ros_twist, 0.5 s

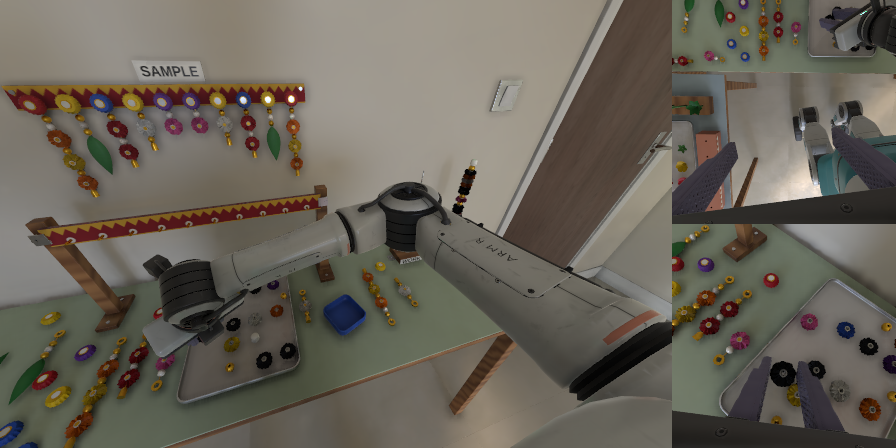R 508 93 72, 46 21 -86, 41 -91 0, 35. L 260 267 378, 0 0 -100, 0 -100 0, 128. Head -26 33. Camera 150 -38 514, 75 -36 -55, -43 -90 0

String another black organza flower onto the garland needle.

right_twist: {linear: {x: 0.016, y: -0.195, z: 0.118}, angular: {x: -0.01, y: -0.01, z: -0.28}}
right_gripper: {position: 0.032}
left_twist: {linear: {x: 0.000, y: 0.000, z: 0.000}, angular: {x: 0.00, y: 0.00, z: 0.00}}
left_gripper: {position: 0.128}
head: {pan: 0.00, tilt: 0.00}
